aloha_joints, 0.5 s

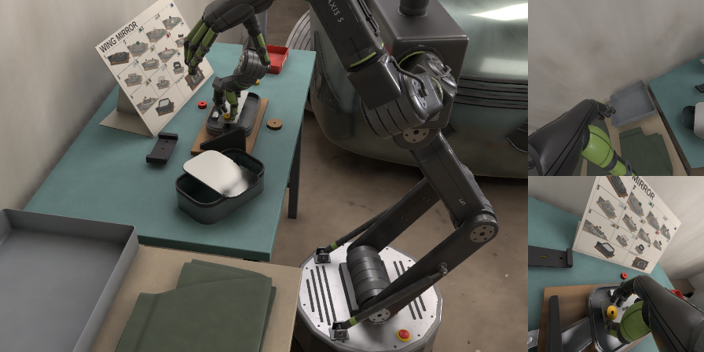R joints 104 22 -123 110 -110 90 -35, 457 -154 904, -1 -1 -100, 56 -83 0, 29, tips 15 25 124, 24 69 125, 6 69 125, -10 40 66, -22 39 60. L joints 126 54 -68 74 84 -110 19, 459 382 1353, 0 0 -100, -100 0 0, 96, tips 15 12 123, 21 -106 124, 4 -106 125, -13 -107 122, -28 -104 102. Torso joints 427. Base. Camera 480 1217 1791, -7 -77 -63, -100 9 1
[2.202, 0.946, -1.191, 1.297, 1.459, -1.922, 0.330, 1.00, 0.015, 0.012, 0.123, 0.021, -0.106, 0.124, 0.004, -0.106, 0.125, -0.013, -0.107, 0.122, -0.028, -0.104, 0.102, 1.813, 0.391, -2.153, 1.921, -1.918, 1.564, -0.610, 0.30, 0.015, 0.025, 0.124, 0.024, 0.069, 0.125, 0.006, 0.069, 0.125, -0.010, 0.040, 0.066, -0.022, 0.039, 0.060, 0.427, 0.000, 0.000, 0.000]

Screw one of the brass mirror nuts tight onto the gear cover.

[2.198, 0.951, -1.190, 1.302, 1.459, -1.919, 0.330, 1.00, 0.015, 0.012, 0.123, 0.021, -0.106, 0.124, 0.004, -0.106, 0.125, -0.013, -0.107, 0.122, -0.028, -0.104, 0.102, 1.822, 0.766, -2.226, 2.142, -2.424, 0.973, -1.530, 0.20, 0.015, 0.029, 0.124, 0.024, 0.063, 0.125, 0.006, 0.062, 0.126, -0.010, 0.040, 0.065, -0.022, 0.039, 0.059, 0.429, 0.000, 0.000, 0.000]
